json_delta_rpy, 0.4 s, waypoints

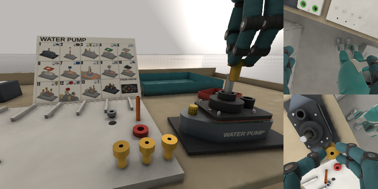R 301 -293 187, -1 0 -100, -72 70 1, 15, tips 0 -16 144, 12 16 146, -12 16 146. L 344 275 398, 0 0 -100, 0 -100 0, 126, tips 0 75 145, 12 -74 147, -12 -74 147. Base. Head -29 18. Camera 190 -45 189, 83 -45 -31, -48 -88 0

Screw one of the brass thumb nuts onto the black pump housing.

{"right": {"position": {"x": -12.5, "y": -58.9, "z": -8.2}, "rotation": {"roll": 0.2, "pitch": 0.0, "yaw": 37.1}, "grip": 0.00, "thumb": {"thumb_x": 0.0, "thumb_y": 14.6, "thumb_z": -6.2}, "index": {"index_x": 0.0, "index_y": -11.0, "index_z": -4.5}, "middle": {"middle_x": 0.0, "middle_y": -10.4, "middle_z": -4.1}}, "left": {"position": {"x": -0.1, "y": -0.1, "z": 0.1}}, "base": {"forward": 0.1, "left": 0.0, "turn_left": 0.0}, "head": {"pan": 0.2, "tilt": -0.1}}
